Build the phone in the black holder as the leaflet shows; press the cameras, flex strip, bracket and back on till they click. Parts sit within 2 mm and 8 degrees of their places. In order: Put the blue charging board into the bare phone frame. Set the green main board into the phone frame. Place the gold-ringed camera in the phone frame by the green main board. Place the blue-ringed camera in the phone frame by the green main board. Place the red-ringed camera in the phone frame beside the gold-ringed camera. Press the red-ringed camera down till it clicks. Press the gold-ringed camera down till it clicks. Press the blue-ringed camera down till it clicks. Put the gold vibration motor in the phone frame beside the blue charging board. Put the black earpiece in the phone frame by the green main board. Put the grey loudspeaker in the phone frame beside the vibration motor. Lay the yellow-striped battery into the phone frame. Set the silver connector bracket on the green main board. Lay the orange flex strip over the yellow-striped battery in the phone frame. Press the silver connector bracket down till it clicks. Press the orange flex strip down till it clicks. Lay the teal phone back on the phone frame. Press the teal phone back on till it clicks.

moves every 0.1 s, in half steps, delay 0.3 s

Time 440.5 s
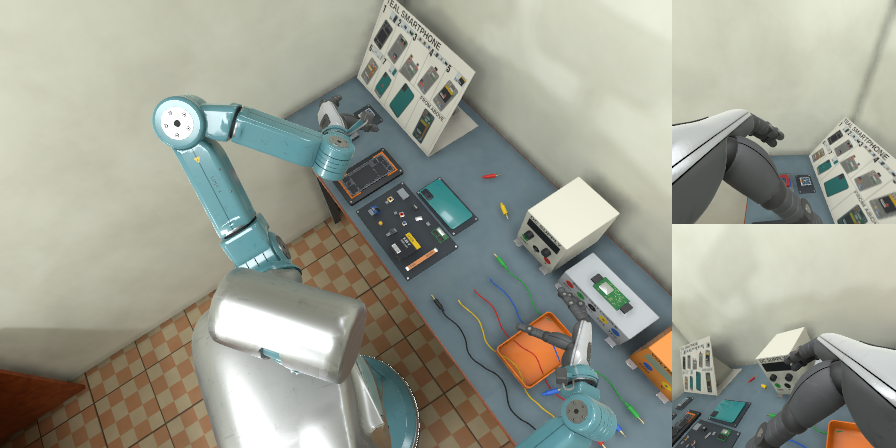C562 R564751316445538574580500559096t515488623i521606624m504606625e520767226 L472704420547568556570509430096t515512623i521394624m504394625e400652383

hold
R500492500e504490492 L500494500
R500478500e509472482 L497480499e496490508
R499466498e509454476 L497466499e495480510
R499468498e507452477 L500466500e499476511
R500480500e506464481 L503480501e503480508
R503496501e504484488 Le504494505
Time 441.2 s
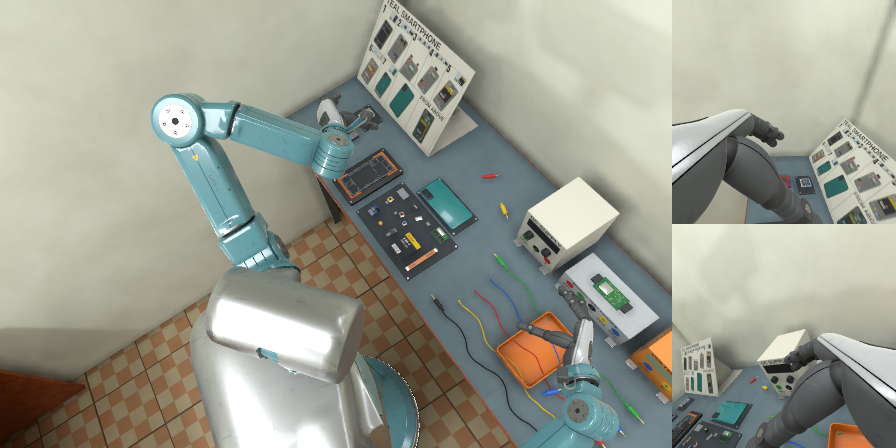C562 R564748316445538574580500560096t515488623i521606624m504606625e521764224 L472701420548568556570509430096t515512623i521394624m504394625e400651384

hold
hold
hold
hold
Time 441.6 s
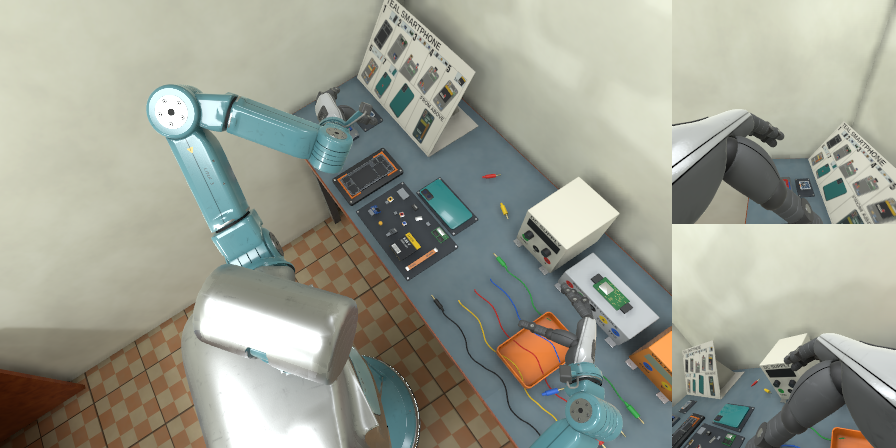C562 R564744316445538574580500559096t515488623i521606624m504606625e522757221 L472697420547568556571509430096t515512623i521394624m504394625e400647385

R490498484500504500500
R480496467497508499500
R465492440495514497500
R455490418495518497500
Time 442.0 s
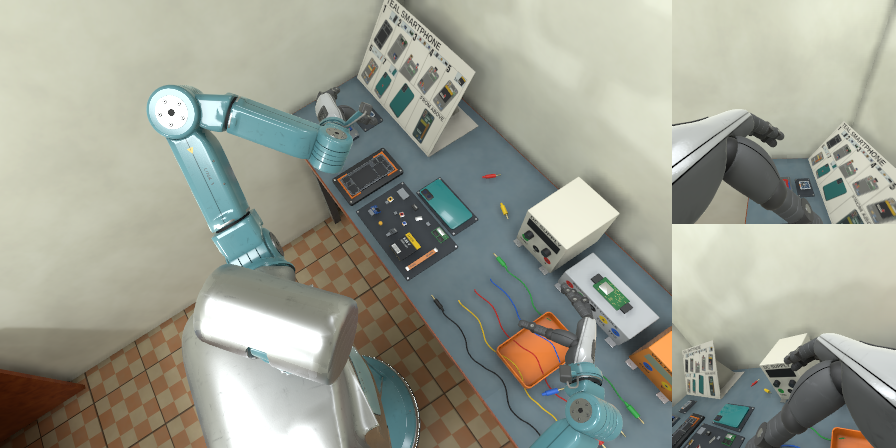C562 R564744315445538574581500559096t515488623i521606624m504606625e523757221 L472697420547568556571509430096t515512623i521394624m504394625e400647385

R449490405495518497500
R448488402495514497500
R450490403495508497500
R453492404493502498500
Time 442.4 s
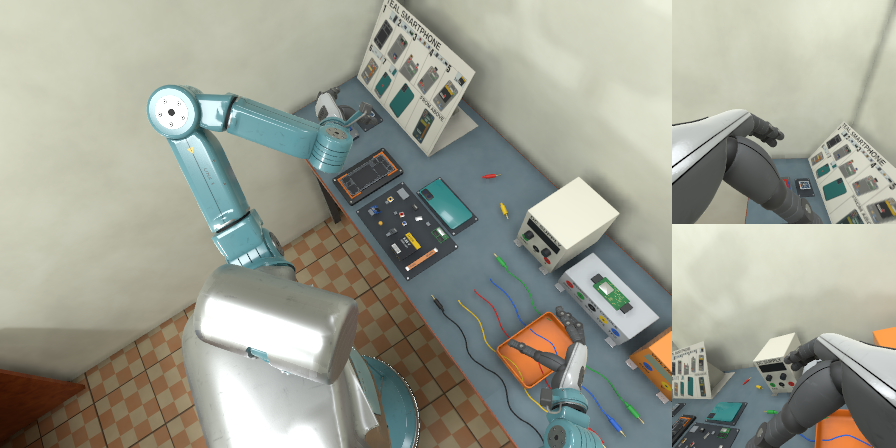C562 R557743302454541579587501550096t515488623i521606624m504606625e516760208 L472697420548568556570509430096t515512623i521394624m504394625e400647385

R458494407493494498500e446478423
R460496408495490497500e447478436
R465498410495488497500e447478444
R468500412495486497500e450478453
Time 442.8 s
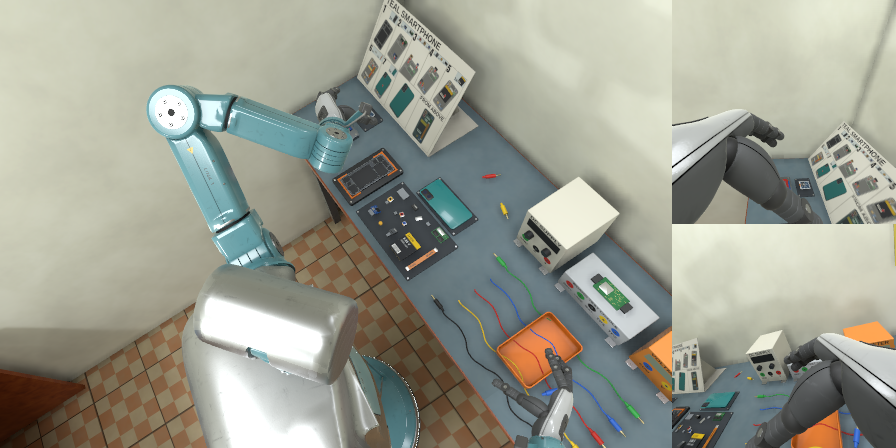C562 R547741282460546579589501545096t515488623i521606624m504606625e504758189 L472697420548568556570509430096t515512623i521394624m504394625e400647385

R471504415495486497500e452482464
R474508416495488497500e449488473
R476510415495494497500
R478512417494498496500
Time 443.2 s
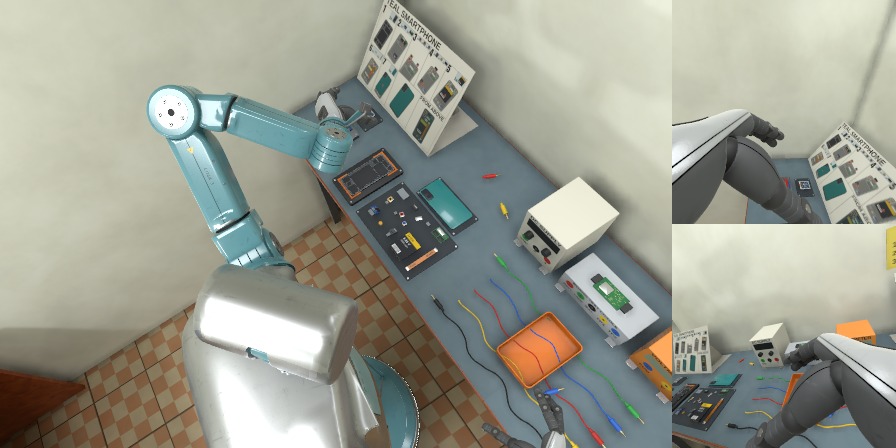C562 R540741263455550574585501552096t515488623i521606624m504606625e492754177 L472697420548568556570509430096t515512623i521394624m504394625e400647385

R480516416494504496500
R481518420495510497500
R483518425497514497500
R484516436497514497500
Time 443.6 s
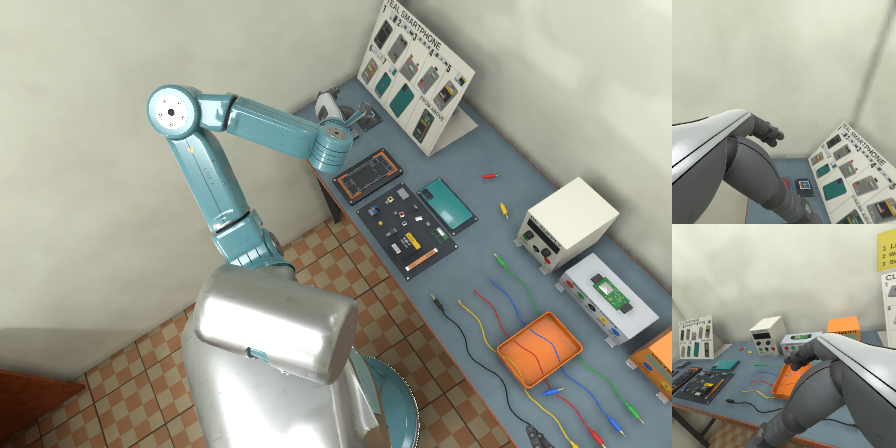C562 R535743246454554570584500554096t515488623i521606624m504606625e480752172 L472697420548568556570509430096t515512623i521394624m504394625e400647385

R488512453497512499500
R492510469498508501500
R497506484
hold
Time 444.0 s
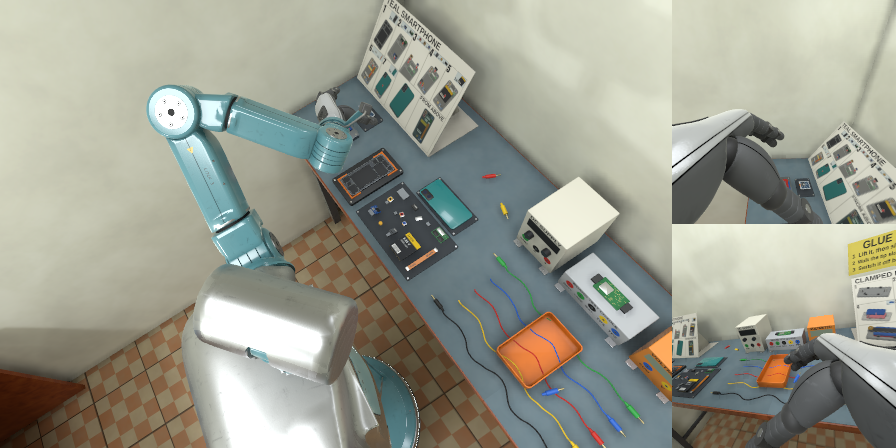C562 R532747232462557573589500546096t515488623i521606624m504606625e467752173 L472697420548568556570509430096t515512623i521394624m504394625e400647385

hold
hold
B501503501
B502512503
B504524506
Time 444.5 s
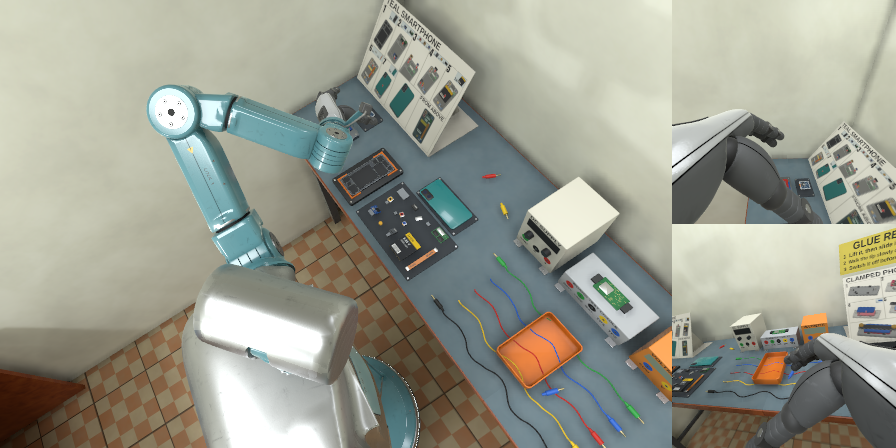C562 R531748229464557574590500544096t515488623i521606624m504606625e463752174 L472697420547568556570509430096t515512623i521394624m504394625e400647385

B507536509
B509547512
B510555514
B511560515
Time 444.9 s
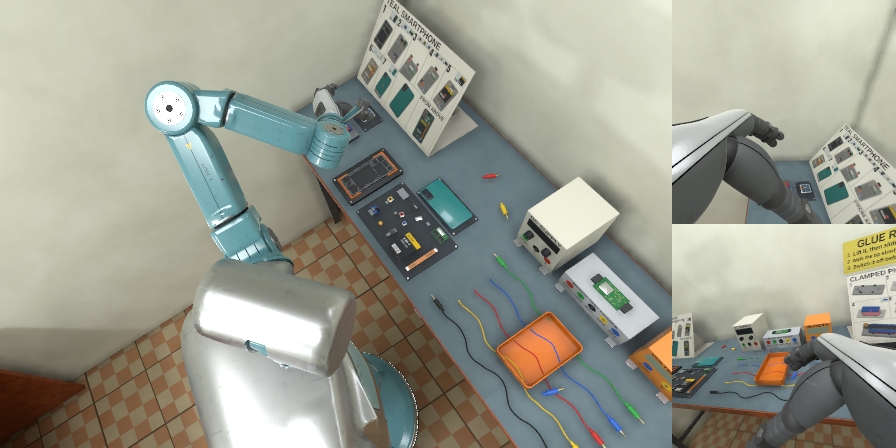C562 R530748234463557574590500545096t515488623i521606624m504606625e462752179 L470697424547568557571509430096t515512623i521394624m504394625e398647390

B512562515
B512562515
B511559515
B510554514
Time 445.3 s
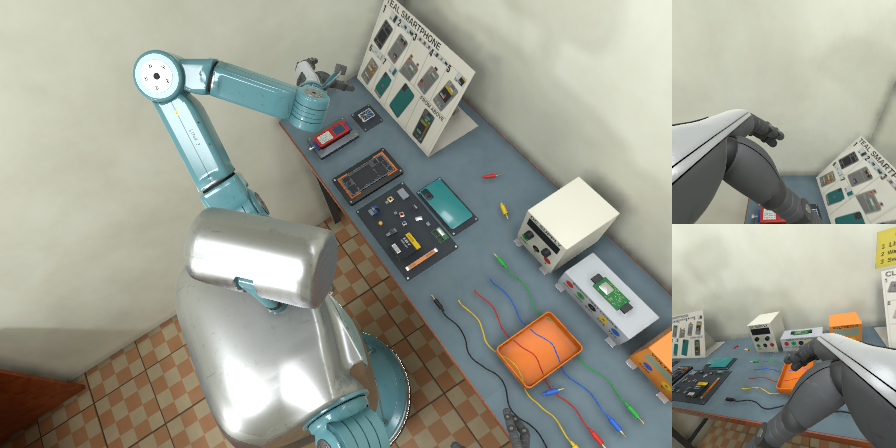C562 R525748261460557572588500548096t515488623i521606624m504606625e460752202 L457697448545568559574509433096t515512623i521394624m504394625e387647410

B508546512
B507535509
B505523506
B502511503
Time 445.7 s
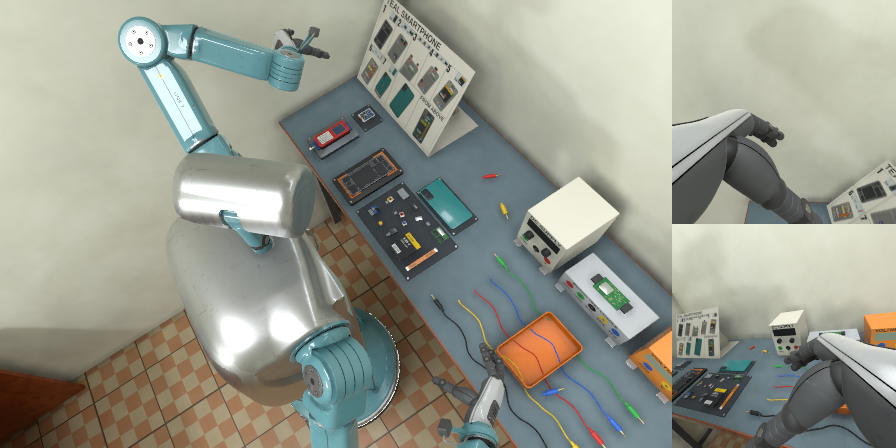C562 R519748291457557570585500552096t515488623i521606624m504606625e456752229 L442697475542568560577509437096t515512623i521394624m504394625e374647434

hold
hold
hold
hold
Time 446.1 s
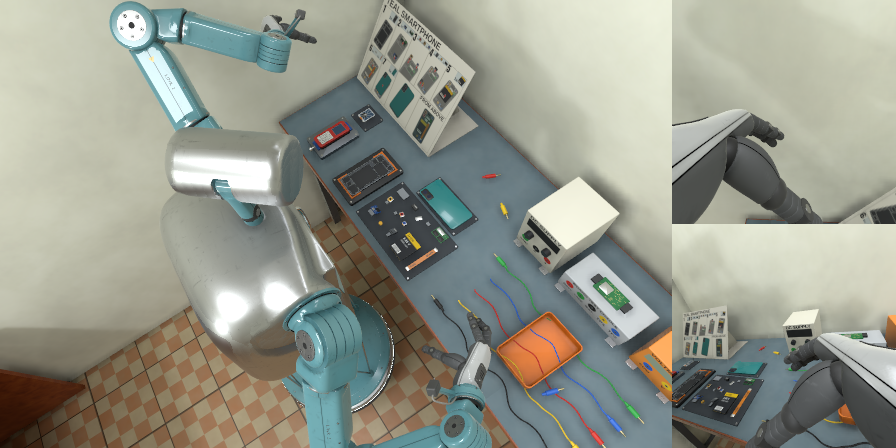C562 R515748304456557569584500554096t515488623i521606624m504606625e454752240 L435698487541568561578509438096t515512623i521394624m504394625e367647443

hold
hold
hold
hold
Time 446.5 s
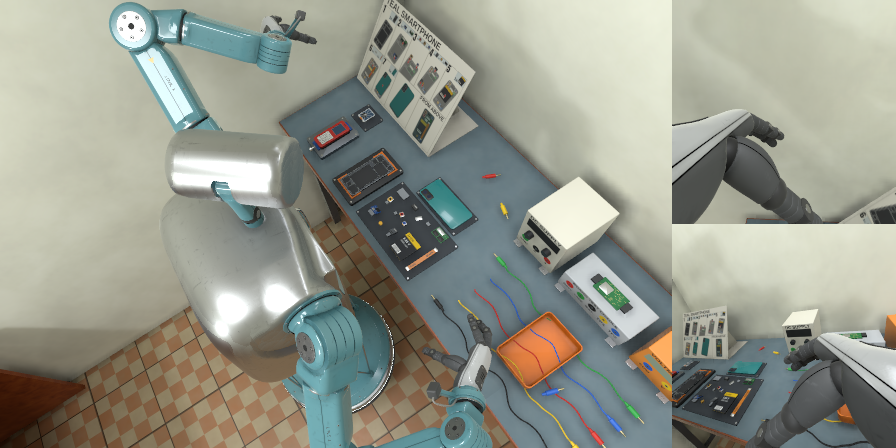C562 R515748303456557569584500554096t515488623i521606624m504606625e454752240 L435697486541568561578509438096t515512623i521394624m504394625e367647443

hold
E488500
E462499
E431499
E410498
E410499
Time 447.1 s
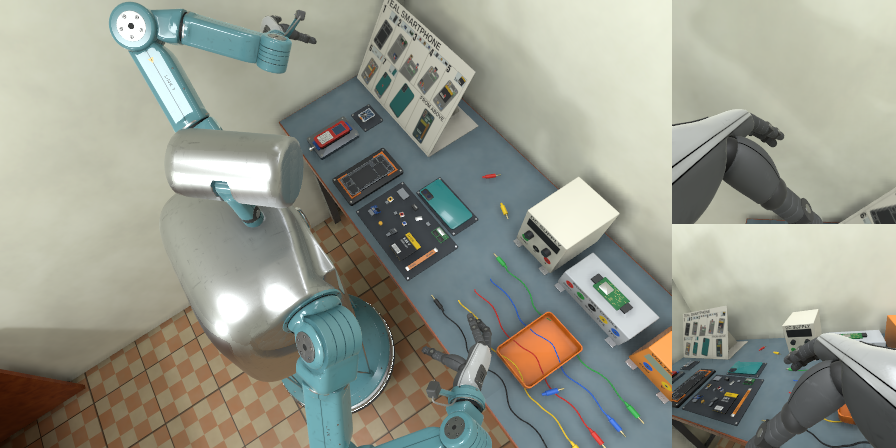C562 R515748303456557569584500554096t515488623i521606624m504606625e454752240 L435697486541568561578509438096t515512623i521394624m504394625e367647443

E433499
hold
hold
hold
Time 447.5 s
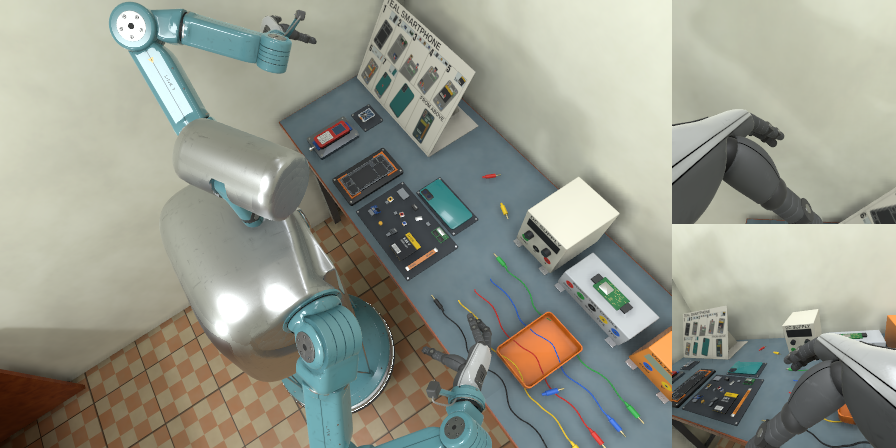C562 R515748303456557569584500554096t515488623i521606624m504606625e454752240 L435697486541568561578509438096t515512623i521394624m504394625e367647443

hold
hold
hold
hold
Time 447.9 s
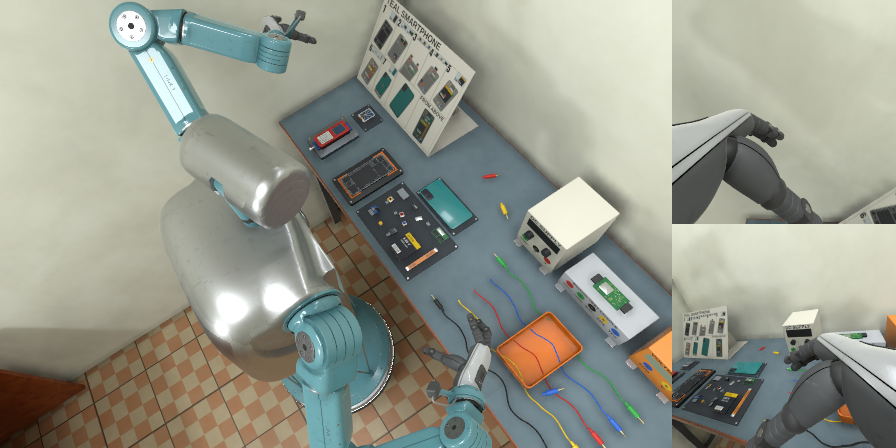C562 R515748303456557569584500554096t515488623i521606624m504606625e454752240 L435697486541568561578509438096t515512623i521394624m504394625e367647443

Lm500502500
Li498500500m500519499
Li496500500m500544485
Li495500500m501555462
Lm502541456
Li498500500m502518469
Lm501504487
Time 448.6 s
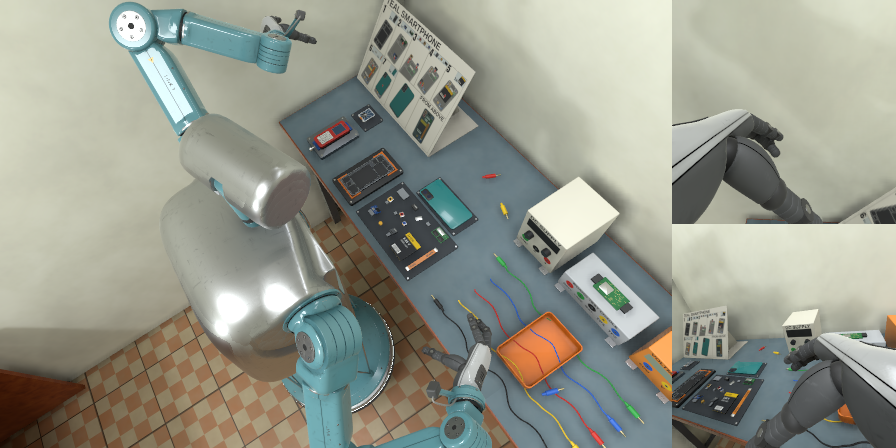C562 R515748303456557569584500554096t515488623i521606624m504606625e454752240 L435697486541568561578509438086t515512623i518395624m504428617e367647443

Lm500501494
Lm500500495
L500502500499500498500
L503512497493500498500
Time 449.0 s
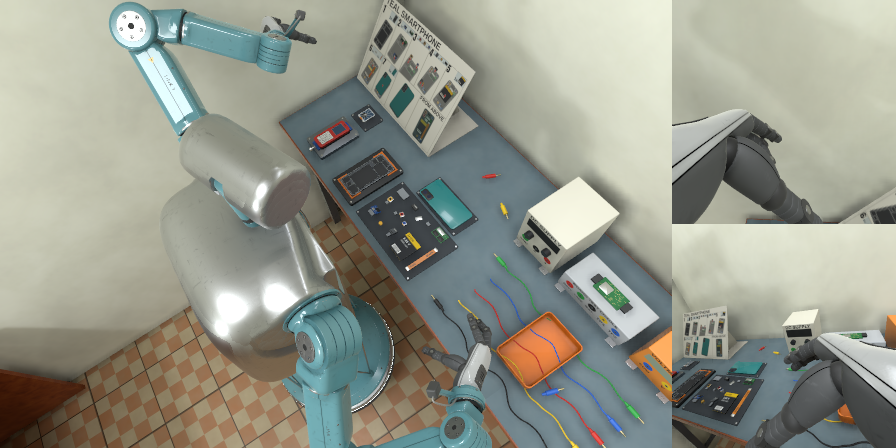C562 R515748303456557569584500554096t515488623i521606624m504606625e454752240 L435697486541568561578509438072t515512623i516395624m506456579e367647443

L508530491484502493500e496510508
L512550483472502487500e494516512
L517566471461502480500e491524518
L526580459449500475500e489534524
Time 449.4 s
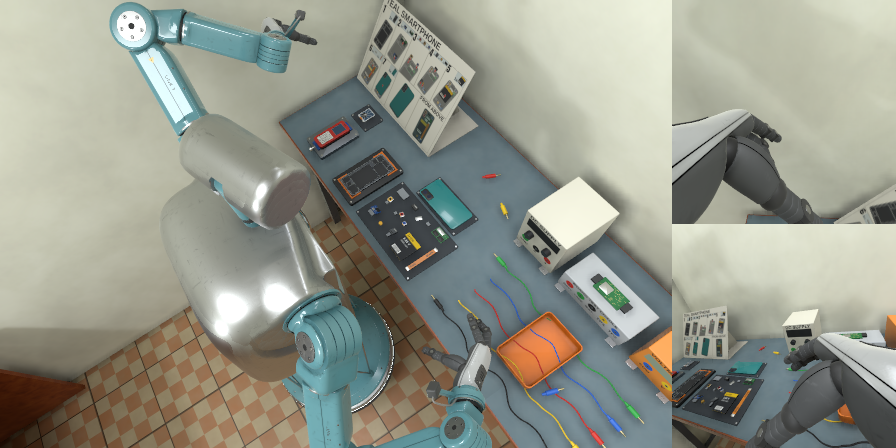C562 R515748303456557569584500554096t515488623i521606624m504606625e454752240 L435699485542569559578506438072t515512623i516395624m506456574e367648444

L535590441438500468500e487544528
L544590424429498463500e485552533
L553582403418494456500e484560534
L563566387409488450500e484568534
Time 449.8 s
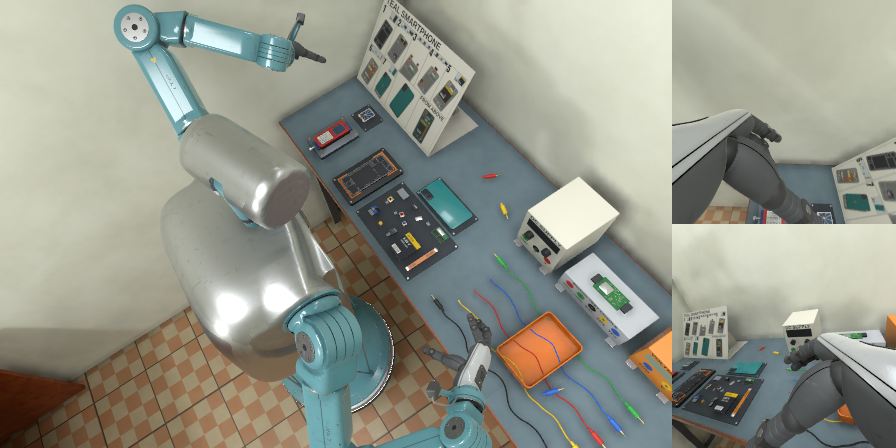C562 R515748303456557569584500554096t515488623i521606624m504606625e454752240 L440714477554576536576475440072t515512623i516394624m506456574e366652447

L572542375399480448500e486578534
L580512373391474444500e488586533
L585478382384466445500e488594530
L587448404378458447500e491604528
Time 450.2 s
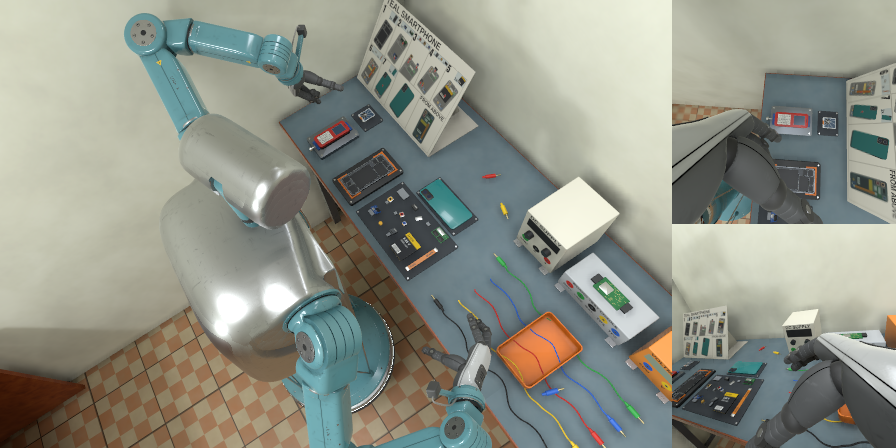C562 R515748303456557569584500554096t515488623i521606624m504606625e454752240 L453729455577564497562425476072t515512623i516394624m506456574e363664454

L584426435371450452500e492610522
L580416474366444459500e499612518
L571420515361440468500e505616509
L561440551360436479500
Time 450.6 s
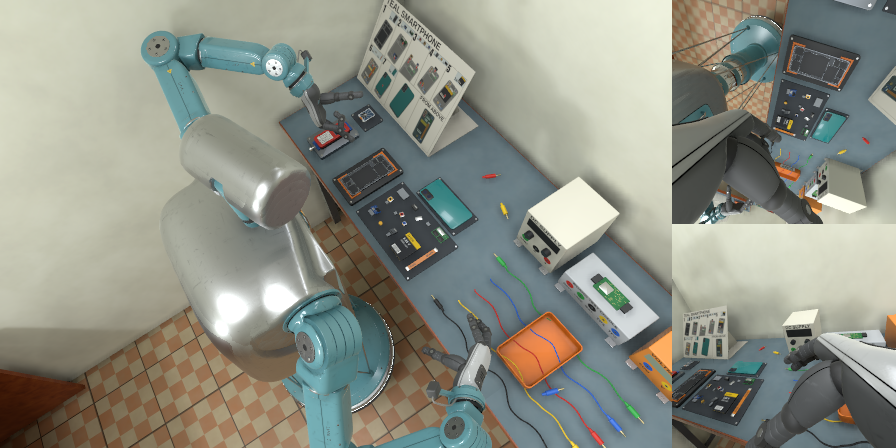C562 R515748303456557569584500554096t515488623i521606624m504606625e454752240 L471722432597520486524422558072t515512623i516394624m506456574e361682460

L550472575360438489500
L539514587360440502500
L531556583362444514500e519608479
L524592565367450523500e524604473
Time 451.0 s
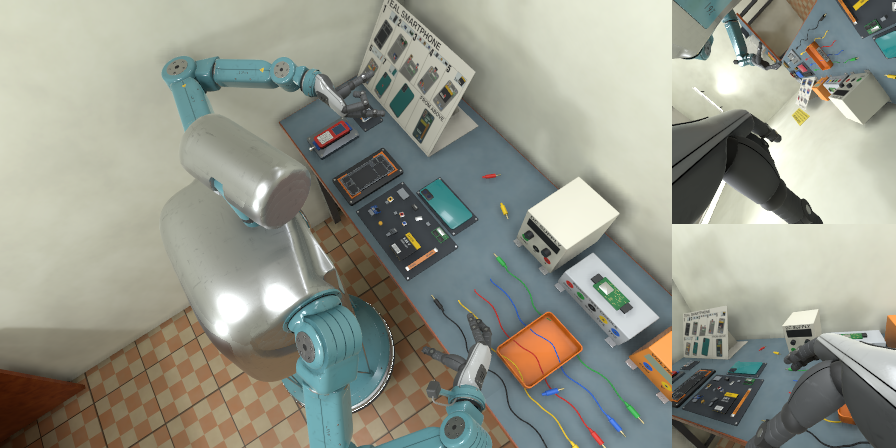C562 R515748303456557569584500554096t515488623i521606624m504606625e454752240 L485707438597503523477505597072t515512623i516394624m506456574e362704462

L516622536373458531500e526602466
L507634502381466537500e527590463
L500636469390476542500e527582460
L495628440400486545500e528572462
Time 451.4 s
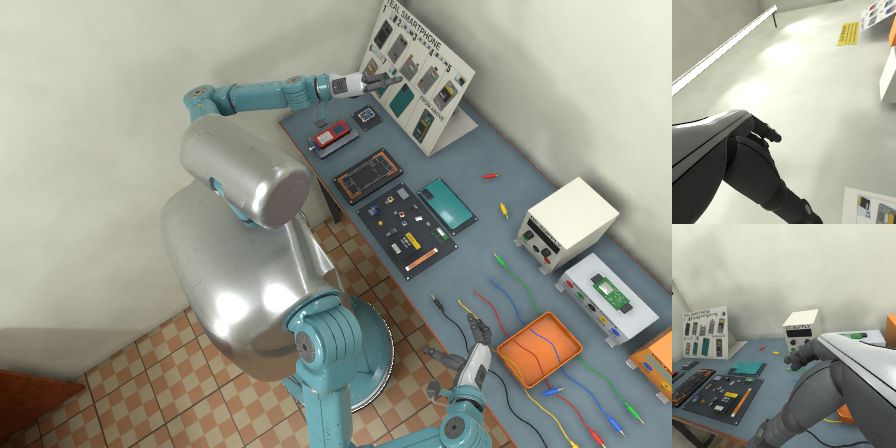C562 R515748303456557569584500554096t515488623i521606624m504606625e454752240 L490722454582546536443572538072t515512623i516394624m506456574e366726458

L492614419410492544500e528562462
L487596408421498543500e527552463
L482574404432504540500e524544466
L480554408442508534500e522538470
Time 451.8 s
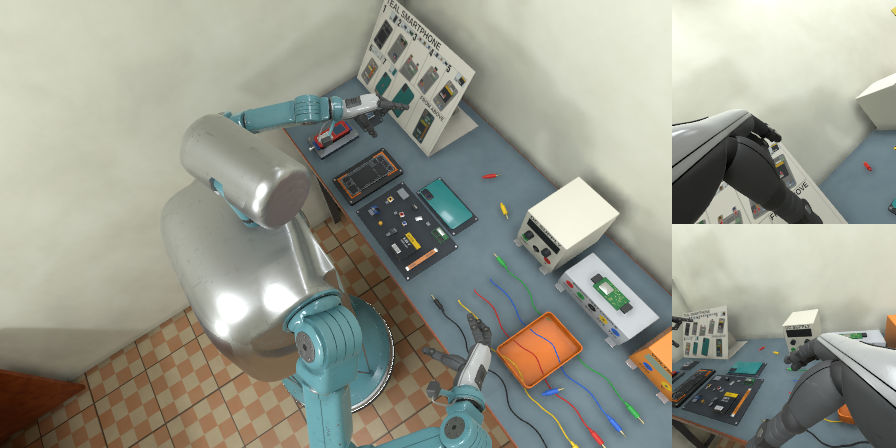C562 R515748303456557569584500554096t515488623i521606624m504606625e454752240 L489750445559581496421556474072t515512623i516394624m506456574e371743451

L480538418454508529500e518530475
L484526433465508523500e516522479
L485514450475508517500e511516486
L490508469483506511500e508510491
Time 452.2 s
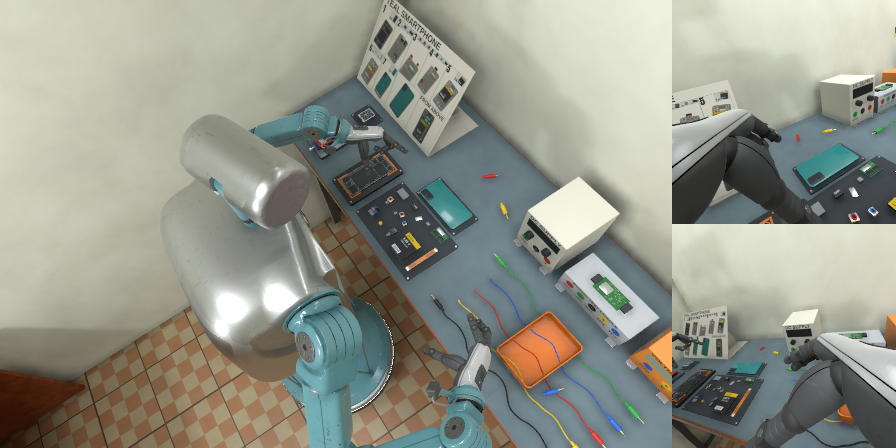C562 R515748303456557569584500554096t515488623i521606624m504606625e454752240 L485765424536582455410517459072t515512623i516394624m506456574e376753443

hold
L500500497
hold
L500500500
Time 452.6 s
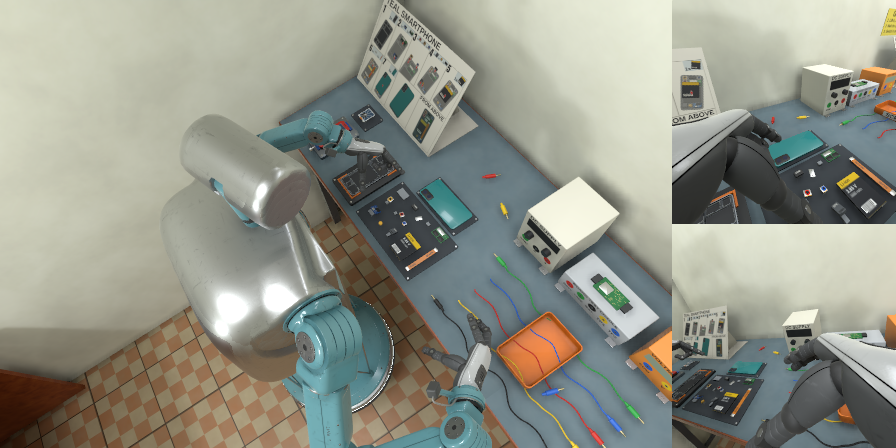C562 R515748303456557569584500554096t515488623i521606624m504606625e454752240 L482768414524577441408500462072t515512623i516394624m506456574e379757440

hold
L500502500t500496501i500503501
L500504500504506499500t500491501i500509501
L499510498509512498500t500489501i500511501
L499516498512520496500t500488500i500512499
L499520498515528496500t500489495i500513490
L497524497516534497500t500488488i500514484
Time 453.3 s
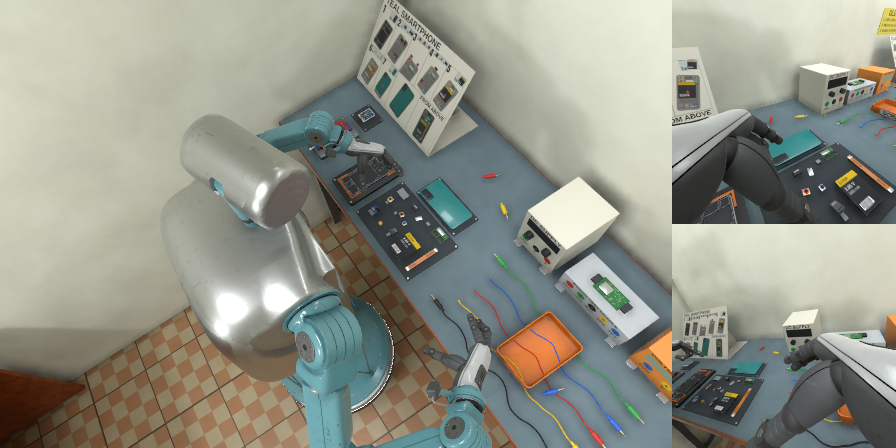C562 R515748303456557569584500554096t515488623i521606624m504606625e454752240 L482768414523578441406501465062t515506624i516401625m506456574e379757440

L497526497516534497500t500488484i500511485
L497526497516536497500t501491487i501510492
L497526497513536497500t501490492i500503497
L497528497513536497500t500497497i500503499
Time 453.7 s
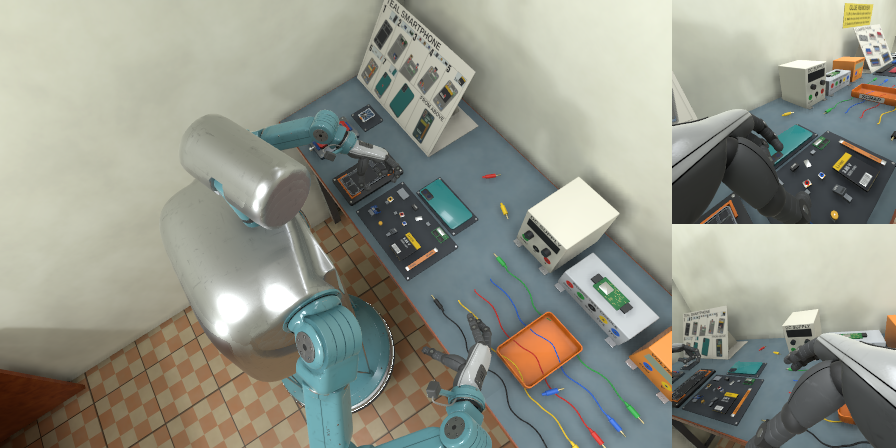C562 R515748303456557569584500554096t515488623i521606624m504606625e454752240 L481773413513583446401506485036t516490617i516420613m506456574e380754443

L497528497513538500500t500496499i500503500
L497526497511538501500t500497499i501505499
L497526497510538500500t500501500i500501500
L497528497508538501500t500498500i500501500
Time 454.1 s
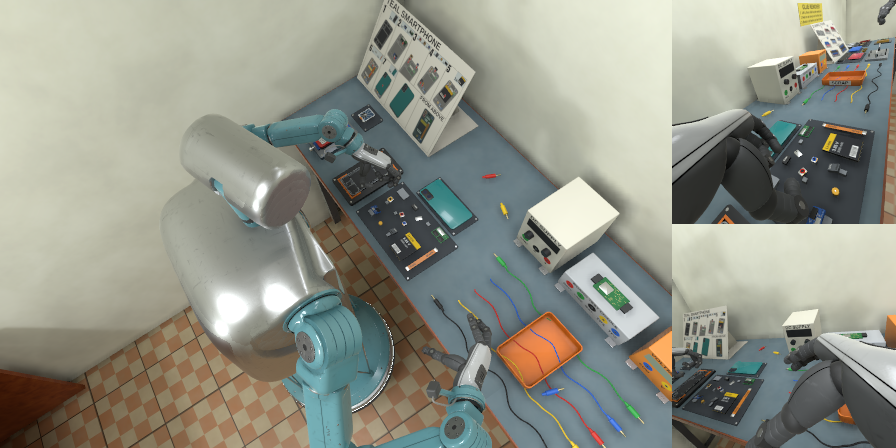C562 R515748303456557569584500554096t515488623i521606624m504606625e454752240 L480779413502588453401508511024t516481607i516426608m506456574e384752446

L496530495507538502500t501491498i502511496m500500498
L497530497505538503500t500499500i500501500m500501500
L497528497505538503500t500501501i499497501m500500501
L497528497505538503500t500503501i499494502m500500501
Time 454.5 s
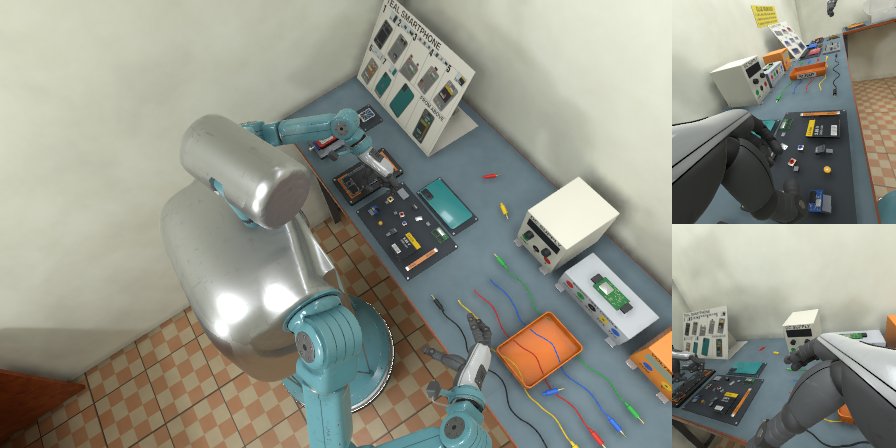C562 R515748303456557569584500554096t515488623i521606624m504606625e454752240 L479785412489591460408506538021t516479606i517429607m506456574e391752448

L498530494504540505500
L498530494501540507500
L497530497499538506500
L497526497499532506500
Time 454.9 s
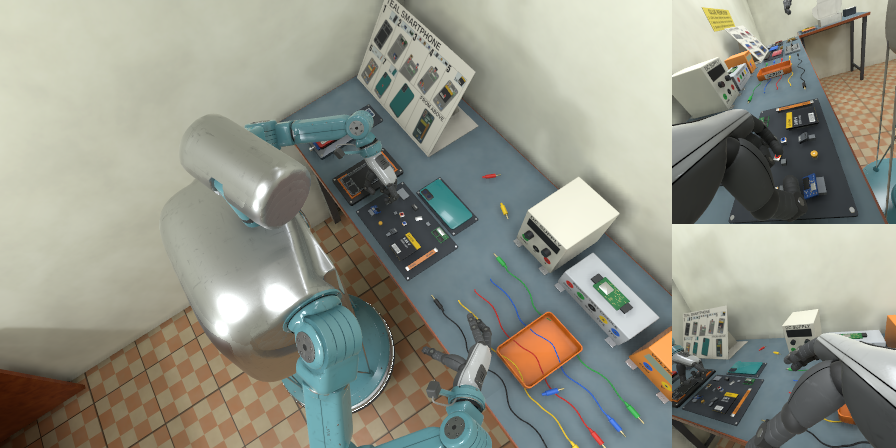C562 R515748303456557569584500554096t515488623i521606624m504606625e454752240 L477791412477592468422502562019t517477606i517429608m506457574e399752448

L499522498499528506500
L499516498499520506500
L499512498500512503500
L500506500500506500500
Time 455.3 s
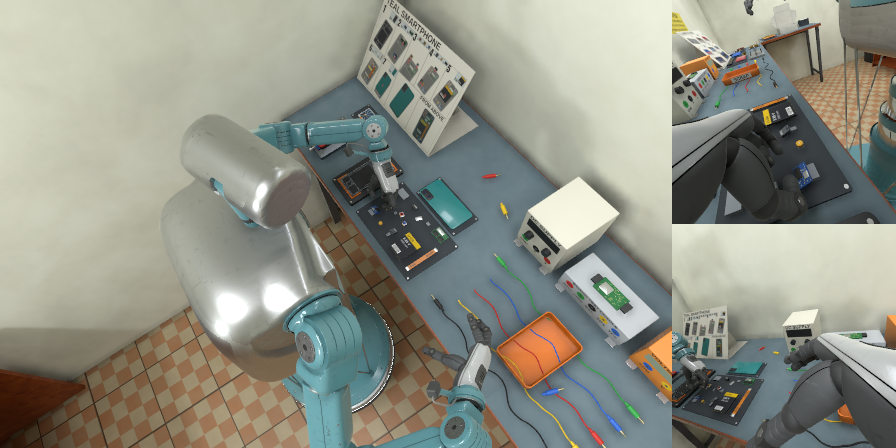C562 R515748303456557569584500554096t515488623i521606624m504606625e454752240 L477797411465590475440500580019t517477606i517429608m506457574e410752446

L500502500500502500500
hold
hold
L495508497
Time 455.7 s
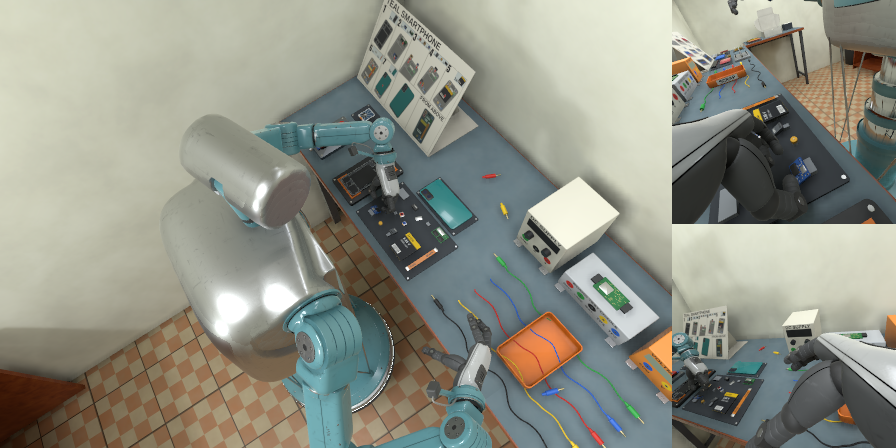C562 R515748303456557569584500554096t515488623i521606624m504606625e454752240 L476799411462590477447499585019t517477606i517429608m506457574e414752445

L492518493499500498500
L489522493
L491520495499500498500
L493516495
L495512497
